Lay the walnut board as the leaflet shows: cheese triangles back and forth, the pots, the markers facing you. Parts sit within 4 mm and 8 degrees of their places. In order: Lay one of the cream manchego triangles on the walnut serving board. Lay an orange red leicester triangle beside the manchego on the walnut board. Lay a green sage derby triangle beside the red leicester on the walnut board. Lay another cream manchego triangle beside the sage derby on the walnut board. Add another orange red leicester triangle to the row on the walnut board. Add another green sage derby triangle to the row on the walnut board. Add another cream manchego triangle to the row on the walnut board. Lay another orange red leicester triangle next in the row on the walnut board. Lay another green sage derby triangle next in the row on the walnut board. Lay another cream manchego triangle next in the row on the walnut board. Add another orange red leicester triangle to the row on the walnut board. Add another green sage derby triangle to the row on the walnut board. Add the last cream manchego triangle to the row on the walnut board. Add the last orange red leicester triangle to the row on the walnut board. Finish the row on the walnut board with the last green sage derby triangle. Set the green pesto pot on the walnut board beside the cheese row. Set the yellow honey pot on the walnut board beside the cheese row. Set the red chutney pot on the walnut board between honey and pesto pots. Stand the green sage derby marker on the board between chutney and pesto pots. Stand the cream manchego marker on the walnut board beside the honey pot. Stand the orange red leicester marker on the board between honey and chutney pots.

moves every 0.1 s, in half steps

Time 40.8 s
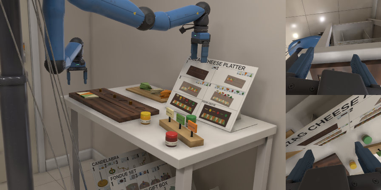C516 R570570646500600500530500405094e503521603 L411622729499600500596501528085e397579652

L630498471500586498500
L634496471500590498500
L636494471498592498500
L636492471498592498500
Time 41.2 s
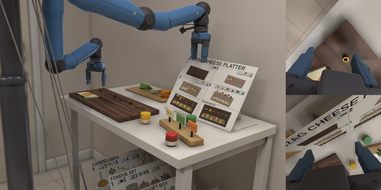C516 R570570646500600500530500405094e503521603 L440621722499600501592501462085e397580658

L636492471498592498500
L636490471500592498500
L638488471500592498500
L636488469498592498500
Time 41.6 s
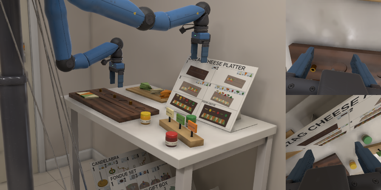C516 R570570646500600500530500405094e503521603 L470619716499600501546501411085e409579668

L636488469498592498500
L636486471500590498500
L636486473500590498500
L634488471498590498500
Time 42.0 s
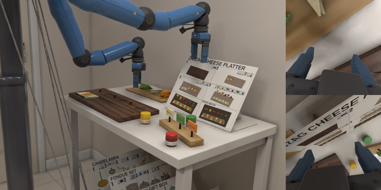C516 R570570646500600500530500405094e503521603 L500617709500600501478500402085e429573675

L628490471498586500500
L619490476500578498500
L599490479500566498500
L579492483500554498500
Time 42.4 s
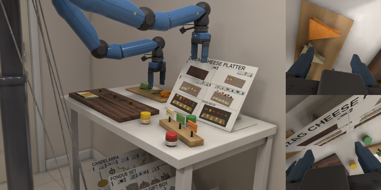C516 R570570646500600500530500405094e503521603 L525616703499600500428499431085e450561677

L559494490500540498500
L540494493500526498500
L522496497500514498500
L508498499500506498500
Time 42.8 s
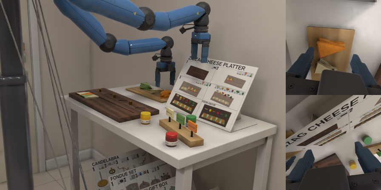C516 R570570646500600500530500405094e503521603 L535615701499600500414499449085e459554678

hold
hold
L500506500500494500500
L500514502500486500500
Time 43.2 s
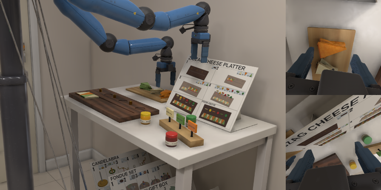C516 R570570646500600500530500405094e503521603 L535615701500600500414500448085e459554678

L500522504500474500500
L498528504500464500500
L498528502500470500500
L498526502502482500500
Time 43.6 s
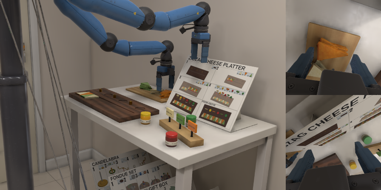C516 R570570646500600500530500405094e503521603 L535621702500600500428500431085e459554679

L500520502502490500500
L500514500
L500506500
L500502500500502500486
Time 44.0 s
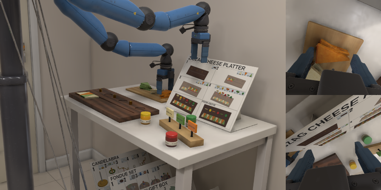C516 R570570646500600500530500405094e503521603 L535625702500600501431500428085e460553679

hold
hold
hold
hold
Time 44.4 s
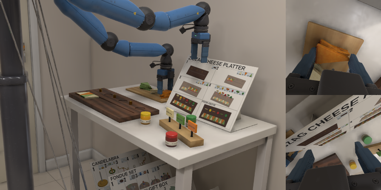C516 R570570646500600500530500405094e503521603 L535625702500600501430500428073e460553679

hold
hold
L498494500
L498488498500498500500
L492478497500490498500
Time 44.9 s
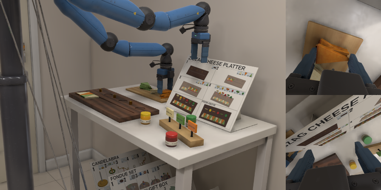C516 R570570646500600500530500405094e503521603 L535624702500600501431500428072e460554679

L480470495500482500500
L459476491500466500500
L443486486500450500500
L421496481498430500500
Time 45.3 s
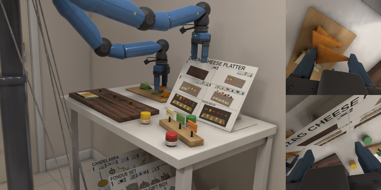C516 R570570646500600500530500405094e503520603 L527619700500600501451501413072e451562676

L406498478498416500500
L396500475500406502500
L390502473500402502500
L388504474500400500500
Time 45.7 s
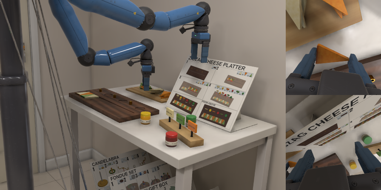C516 R570570646500600500530500405094e503520603 L505618695500600500517500402072e430573670

L388504474498400500500
L390504473498400502500
L390506473498400502500
L388510474500400500500
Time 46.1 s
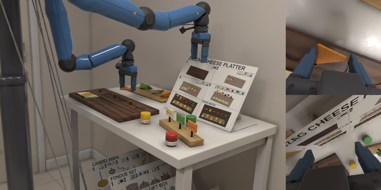C516 R570570646500600500530500405094e503520603 L481619689500600500581500441072e408579663

L390512473500400500500
L392514473498400502500
L392514473498404502500
L402512477500412502500
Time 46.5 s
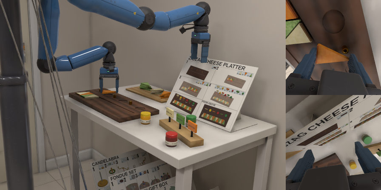C516 R570570646500600500530500405094e503520603 L457622684500600499599500512072e384578654

L416510480500422500500
L437508484500442500500
L455506489500460502500
L476504494500476502500
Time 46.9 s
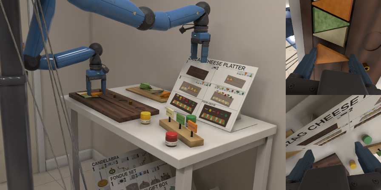C516 R570570646500600500530500405094e503520603 L442624680500600500583500556072e370574646

L488502497500490500500
L496500500500498500500
hold
L500500500
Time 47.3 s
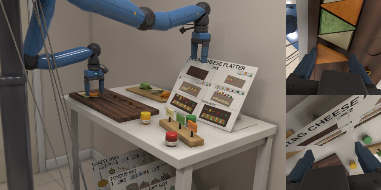C516 R570570646500600500530500405094e503521603 L440624680500600500580500560072e369573645

hold
L500502500500498500500
L498508502
L496514504502498500500
L496518502
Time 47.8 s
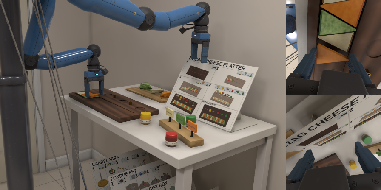C516 R570570646500600500530500405094e503521603 L440626680500600500579500561072e369573645

L498516502
L498512502
L498510502
L498506500
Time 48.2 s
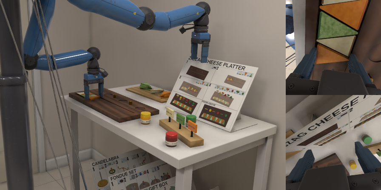C516 R570570646500600500530500405094e503521603 L440629681500600500579500561072e368573645

L498502500500500500513
hold
hold
hold
hold
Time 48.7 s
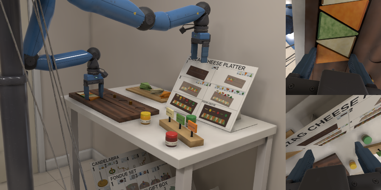C516 R570570646500600500530500405094e503521603 L440629681500600500579500561082e368573644

hold
hold
L500496500
L502488502500502500500
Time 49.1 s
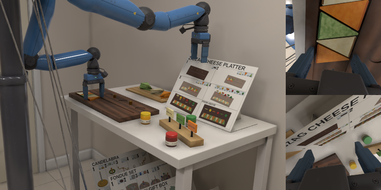C516 R570570646500600500530500405094e503521603 L439629681500600500580500561085e368573644

L511478511500506500500
L524470522500514500500
L545476541500526500500
L566486558500536500500
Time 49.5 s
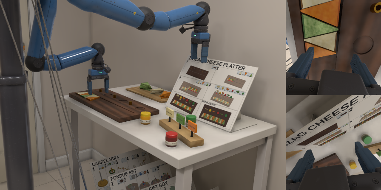C516 R570570646500600500530500405094e503521603 L447624688500600500588500548085e376576647

L583492575500546500500
L594492584500552500500
L598490588500554500500
L598486590500554500500
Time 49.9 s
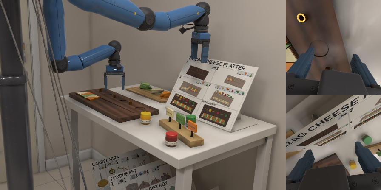C516 R570570646500600500530500405094e503521603 L468622706500600500599500511085e400580660

L598482590502554500500
L598480588502556500500
L598480588500556498500
L598480588500554498500
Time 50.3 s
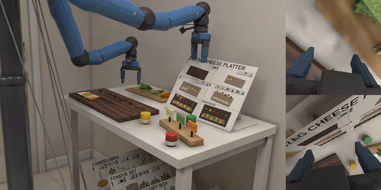C516 R570570646500600500530500405094e503521603 L490618726500600499595500469085e423574678

L594482586502554498500
L588484580502550500500
L573488565502540500500
L553492547502530498500
